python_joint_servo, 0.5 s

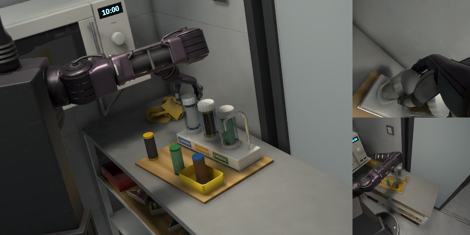R joints 100 72 -119 109 48 -79 107, 464 -404 180, 0 0 -100, 50 -86 0, 51, tips 12 7 104, 17 72 105, 3 71 105, -11 65 102, -23 66 91. Torso joints 710. Base. Camera -1150 -491 845, 91 8 -41, 0 -98 -18
arm.servo_j([1.739, 1.256, -2.074, 1.900, 0.845, -1.371, 1.869])
arm.gripper.move(0.051)
arm.move_thumb(0.012, 0.007, 0.104)
arm.move_index(0.017, 0.072, 0.105)
arm.move_middle(0.003, 0.071, 0.105)
arm.move_ring(-0.011, 0.065, 0.102)
arm.move_little(-0.023, 0.066, 0.091)
torso.move(0.710)
base.move(0.000, 0.000, 0.000)

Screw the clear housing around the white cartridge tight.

arm.servo_j([1.750, 1.414, -2.067, 1.925, 0.826, -1.003, 1.302])
arm.gripper.move(0.065)
arm.move_thumb(0.013, 0.001, 0.104)
arm.move_index(0.017, 0.077, 0.105)
arm.move_middle(0.004, 0.078, 0.105)
arm.move_ring(-0.011, 0.078, 0.102)
arm.move_little(-0.023, 0.077, 0.090)
